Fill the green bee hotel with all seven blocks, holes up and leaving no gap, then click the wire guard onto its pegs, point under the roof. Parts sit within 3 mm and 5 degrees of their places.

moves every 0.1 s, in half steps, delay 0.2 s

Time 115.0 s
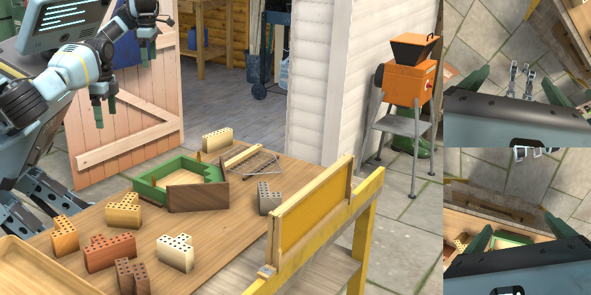C525 R409643607500600500512500599110e375604539 L432620693500600500489500401110e407590762

hold
B503499498
B512498492
B524496484
B535493476
B545491469
B553489464
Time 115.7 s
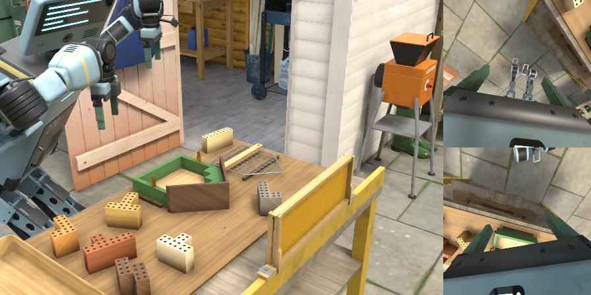C525 R415642601500600500516500599110e378604534 L441620686500600499485500401110e420590755

B559488460
B562487458
B564487456
B562487457
B559488459
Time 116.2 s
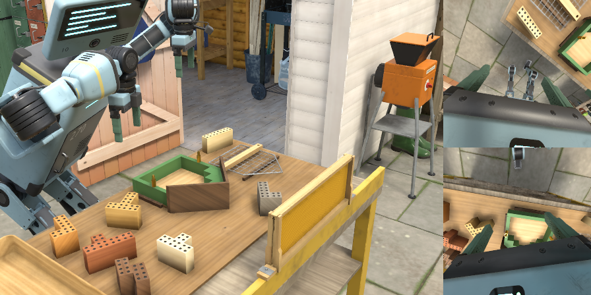C525 R434643575500600500531500595110e388604516 L473621656500600500470500405110e463590728

B554489463
B547490468
B537492474
B527495481
B516498489
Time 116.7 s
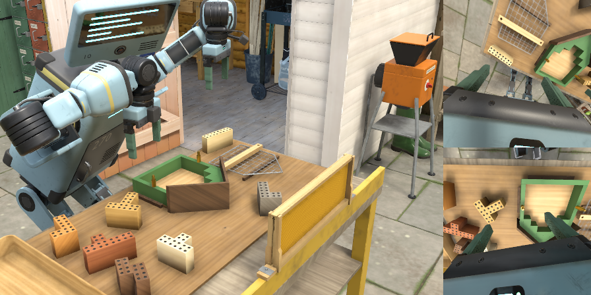C525 R447643553500600501542500591110e393604501 L496621627500600500458500409110e491590703

hold
hold
hold
hold
hold
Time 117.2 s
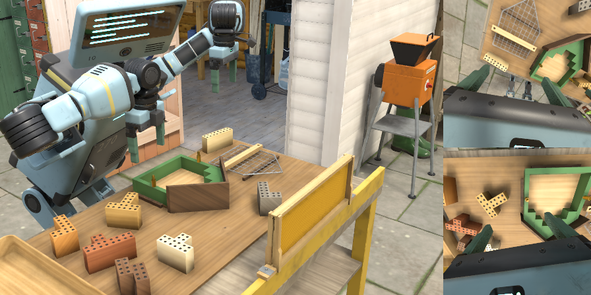C525 R449642548500600500545500589110e394604496 L499620622500600500456500410110e500590694

hold
hold
hold
hold
R495500486500504500500 L504500504500506500500
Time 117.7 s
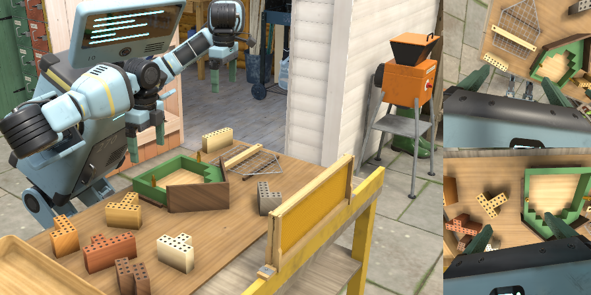C525 R449643548500600500545500589110e394604496 L500620621500600500456500410110e500590694

R486500469500508500460 L507500511500514500460
R474500444500516500460 L513500517500522500460
R464500421500522500460 L516502521500532500460
R459500406500526500460e419530482 L520512526500538500462
R458504402500528500500 L522526528500538500500
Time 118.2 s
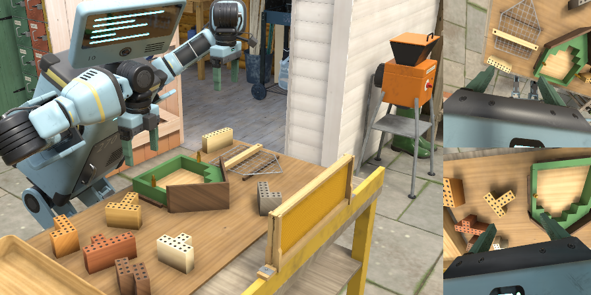C525 R445643539500600501553500585086e388607494 L502621624500600500445500417084e501591696

R459516404498528500500 L522548530500538500500
R459532406498526500500 L522564528500538500500
R463548411498526500500 L522572528502538500500e509540535
R465558417500524500500 L522574528502538500500
R466562421500522500500 L520572528500538500500
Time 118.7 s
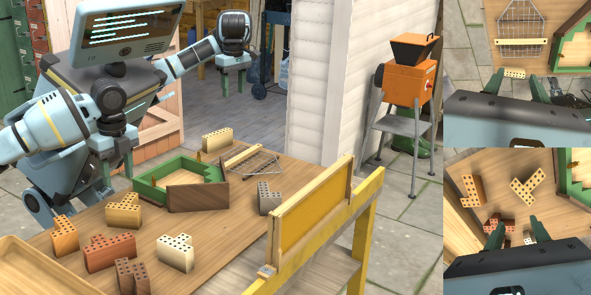C525 R434647513501600500572499569053e367618490 L508632632500600500419499442053e504601703

R468562425498522502500 L520572526500536500500
R476552444498516500500 L514556521500526498500
R483536463500510500500 L509538513500516500500
R491518481500506500500 L506518506500508500500
R498506494
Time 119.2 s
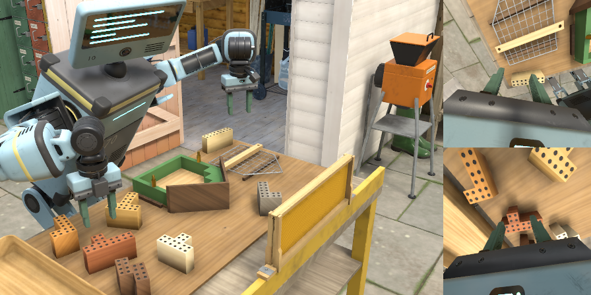C525 R426663495500600500584500555053e352629491 L512650638500600500405500469053e506612712

L500500500
hold
hold
R500508498
R500520496
R498538496
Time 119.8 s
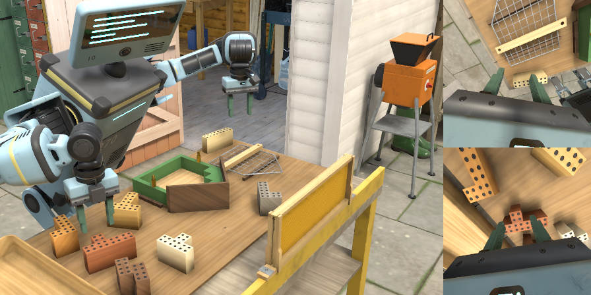C525 R425664493500600500585500553053e350630491 L513651639500600500404500471053e506613713

R498548498500500500488
R500542498
R500528500
R500514500
hold
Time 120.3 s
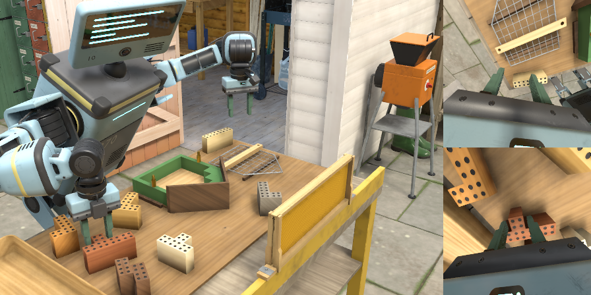C525 R425675492500600500585500553041e349632492 L513651638500600500404500471053e506613713

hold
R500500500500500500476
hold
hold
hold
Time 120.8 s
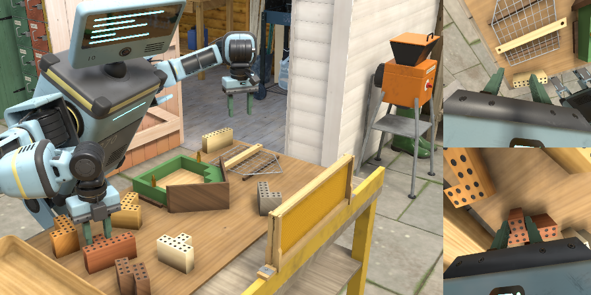C525 R425676492500600500585500553029e348632492 L513651638500600500404500471053e506613713

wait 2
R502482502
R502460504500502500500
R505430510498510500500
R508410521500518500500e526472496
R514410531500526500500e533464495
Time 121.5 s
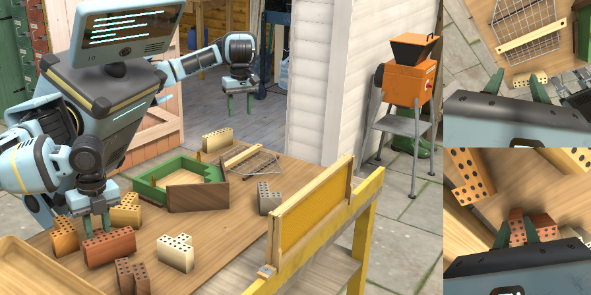C525 R425670493500600500585500552029e349631492 L513651638500600500404500471053e506613713

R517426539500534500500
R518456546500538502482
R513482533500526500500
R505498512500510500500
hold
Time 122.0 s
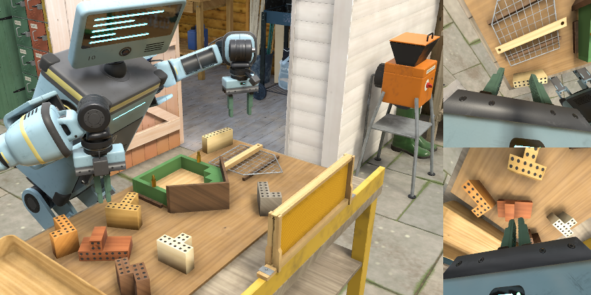C525 R429651503500600499596501527000e357624490 L513651639500600500404500471053e506613713

hold
R500500500500500500540
R500500500500500500540
R500500500500500500540
R500500500500500500538
